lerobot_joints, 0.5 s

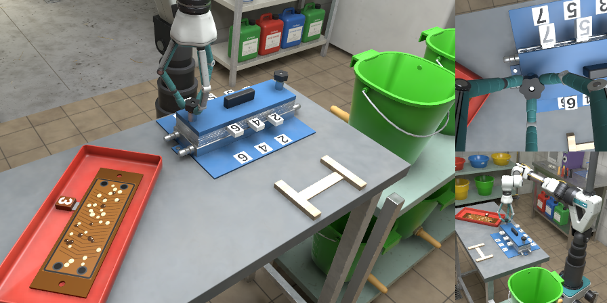R joints 134 75 -113 130 106 -95 13, 448 -343 107, 0 0 -100, 75 66 0, 25, tips 0 -18 198, 18 9 198, -16 10 198. Torso joints 285. Base. Camera 987 -840 587, -51 58 -63, 72 69 7
{"j1.pos": 133.5, "j2.pos": 74.6, "j3.pos": -113.3, "j4.pos": 129.9, "j5.pos": 106.0, "j6.pos": -94.7, "j7.pos": 12.5, "grip.pos": 15, "thumb_x.pos": 0.0, "thumb_y.pos": -18.4, "thumb_z.pos": 198.0, "index_x.pos": 17.6, "index_y.pos": 9.5, "index_z.pos": 198.4, "middle_x.pos": -16.1, "middle_y.pos": 10.2, "middle_z.pos": 198.5, "t1.pos": 284.8, "forward.pos": 0.0, "left.pos": 0.0, "turn_left.pos": 0.0}

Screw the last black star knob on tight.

{"j1.pos": 136.9, "j2.pos": 74.0, "j3.pos": -116.5, "j4.pos": 129.8, "j5.pos": 106.9, "j6.pos": -94.0, "j7.pos": 83.8, "grip.pos": 6, "thumb_x.pos": 0.0, "thumb_y.pos": -9.4, "thumb_z.pos": 196.0, "index_x.pos": 3.5, "index_y.pos": 0.6, "index_z.pos": 193.3, "middle_x.pos": -4.2, "middle_y.pos": 2.1, "middle_z.pos": 193.5, "t1.pos": 282.8, "forward.pos": 0.0, "left.pos": 0.0, "turn_left.pos": 0.0}
